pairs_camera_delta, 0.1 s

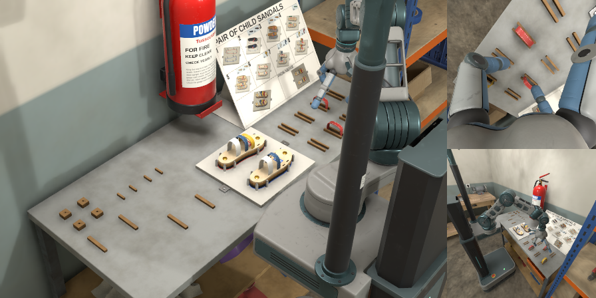R 352 -173 2031, -3 78 63, -74 -44 51, 63, tips 0 -41 157, 124 0 138, 0 41 157, -124 0 138. Base. Camera 1263, 0 -77 -63

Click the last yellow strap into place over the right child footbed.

position x=+49 y=-12 z=+27 rotation rx=+0.5 ry=+0.6 rz=-0.8 grip=+1 thumb thumb_x=+0 thumb_y=+0 thumb_z=+0 index index_x=+0 index_y=+0 index_z=+0 middle middle_x=+0 middle_y=+0 middle_z=+0 ring ring_x=+0 ring_y=+0 ring_z=+0 | base forward=+0 left=+0 turn_left=+0.0
